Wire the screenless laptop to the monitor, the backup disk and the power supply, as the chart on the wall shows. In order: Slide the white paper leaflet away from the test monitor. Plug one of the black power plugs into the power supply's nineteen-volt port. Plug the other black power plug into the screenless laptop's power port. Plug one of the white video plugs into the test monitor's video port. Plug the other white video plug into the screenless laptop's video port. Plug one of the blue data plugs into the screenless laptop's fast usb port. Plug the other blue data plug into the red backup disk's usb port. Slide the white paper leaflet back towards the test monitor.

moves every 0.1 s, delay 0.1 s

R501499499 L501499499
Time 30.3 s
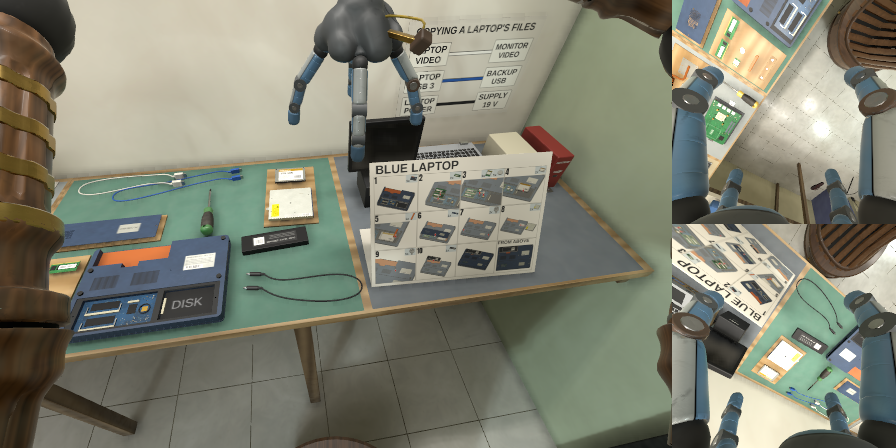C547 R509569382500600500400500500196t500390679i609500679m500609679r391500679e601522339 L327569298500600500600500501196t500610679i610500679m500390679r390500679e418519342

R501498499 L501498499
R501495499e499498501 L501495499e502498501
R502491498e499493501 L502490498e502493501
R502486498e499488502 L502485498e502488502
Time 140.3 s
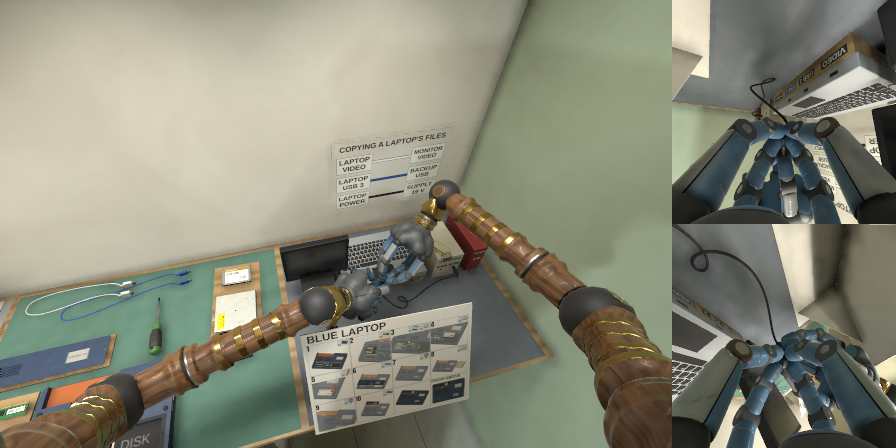C547 R537692378448573455434432467012t500485677i516500677m502516677r485499677e618630316 L530699372557563553419555521008t500514678i511500677m502486679r486502678e399660285

Ri508500502r492501502
Rt500496501
Rt500498501m499502501 Li498500499
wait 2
R505492503r499500500
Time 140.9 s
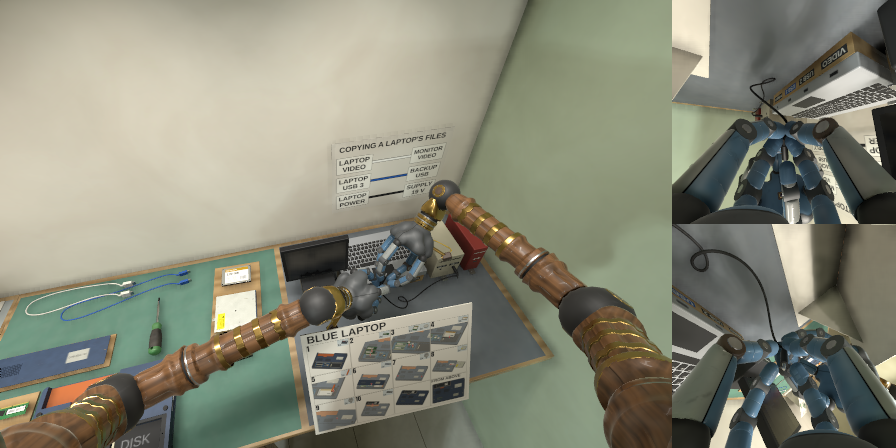C547 R537692378448573455434432467030t500476679i524500678m500525679r476500678e618630316 L530699372557563553419555521008t500513679i511500677m502486679r486502678e399660285

R510485508e503487509
R515478512
R520473515 L500499500499499500500
R526470518503502498500 L505500507493496501500
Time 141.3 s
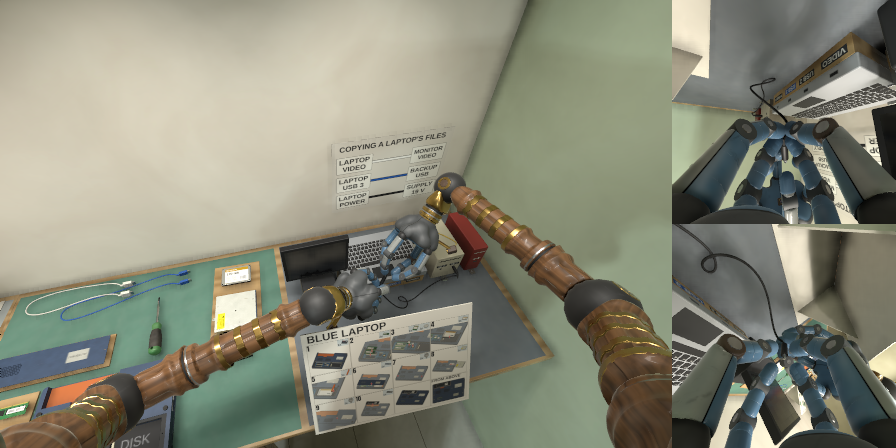C547 R541686382448573455434432467030t500476679i524500678m500525679r475500678e619626318 L530698372557563553419555521008t500513679i511500677m502486679r486502678e399660285

R530471518505504497500 L511501515488492502500
R531477515507505497500e517483497 L515501518486490502500e540504520
R528484511508505497500e518487494 L514501517485489502500t500496498i497500498m498507496r506498497e538499523
R527485509508505496500 L513502516485489502500i496500498m498508496r507498497e528487537
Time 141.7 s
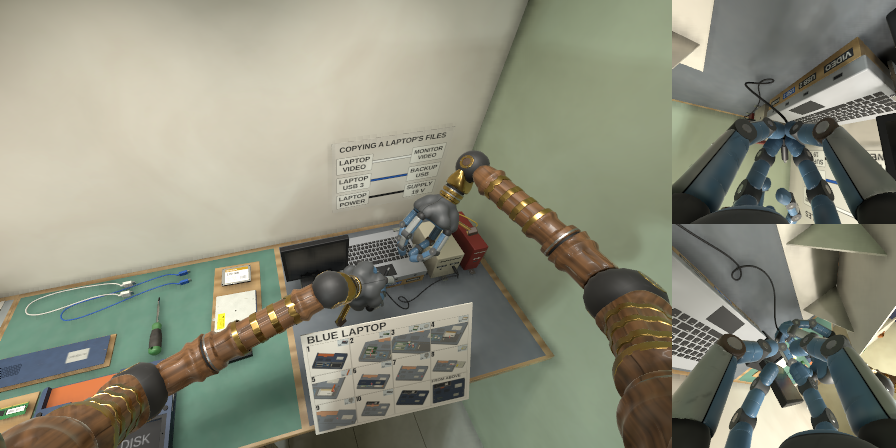C547 R554675390449577462431437466030t500476679i524500678m500525679r475500678e626618318 L534700378550572548417555504008t500513678i511500677m502486679r486502678e410661291

R525485509508506496500 L513501518486489503500t500495497i494500497m498509495r509498496e524478546
R527484512509506496500 L514500519486487503500t500494497i493500497m498510495r509498495e531477544
R530483512509506496500 L516500518485486504500m498511494r510498494
R532483512510507495500 L519501516485485505500t500494497r509498495
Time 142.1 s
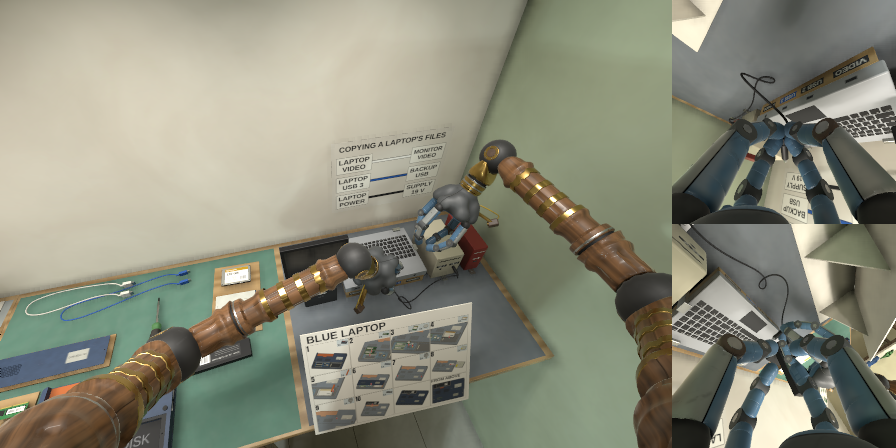C547 R566669396451584477424446464030t500476679i524500678m500525679r475500678e634614312 L540701386539584538417550476006t500512678i510500677m502486679r487502678e422654308

R533482512510507495500 L523501511485484505500i493500496r509498495
R533481513510507496500e516489488 L526502507485483506500
R533481513511507496500 L528502502486482507500
R534482513511508496500 L532502494487482508500
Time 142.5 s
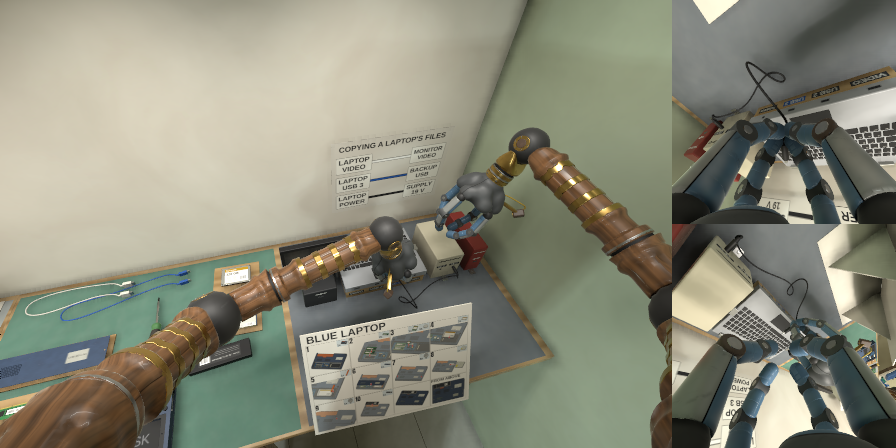C547 R581662402455589495417456465030t500476679i524500678m500525679r475500678e642611306 L549703391524594524423534446006t500512678i510500677m502487679r488502678e441644322

R534482513511508496500 L535503487487482508500
R529484511510506496500 L534506486489483508500
R522486509508505497500 L529509487491485508500
R518489507506505497500e506494495 L525512488492486507500
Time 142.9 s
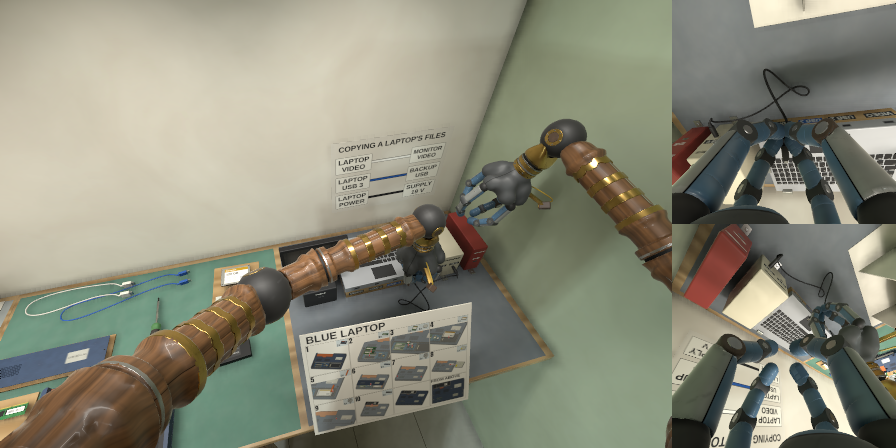C547 R595655409460591514411466468030t500476679i524500678m500525679r475500678e647609299 L564706387507599509438512422006t500512678i510500677m502487679r488502678e468632328

R510493504504503498500 L516519492496491505500
R503497500 L506527495499497502500
L499527498
L498521499
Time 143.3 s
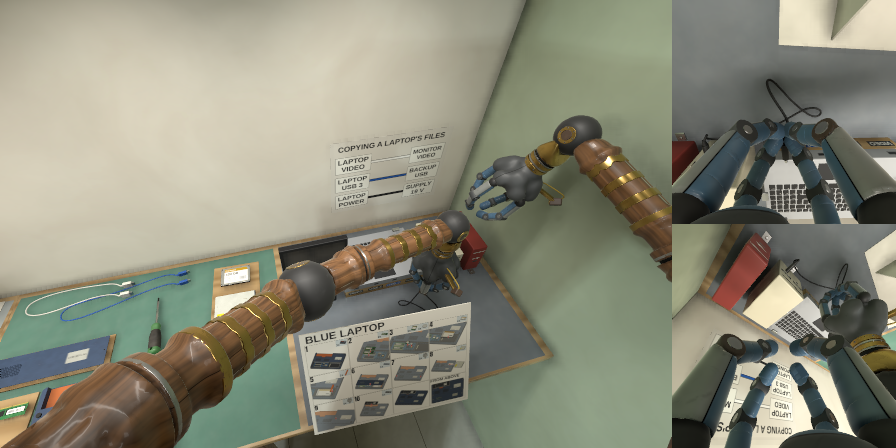C547 R601652412463591521409470470030t500476679i524500678m500525679r475500678e649607297 L571715383498600501449500414006t500512678i510500677m502487679r488502678e486625325

L498512499
hold
Lt500496497i495500497m498509495r507497496
Lt500498499i498500499m498506497r504497498
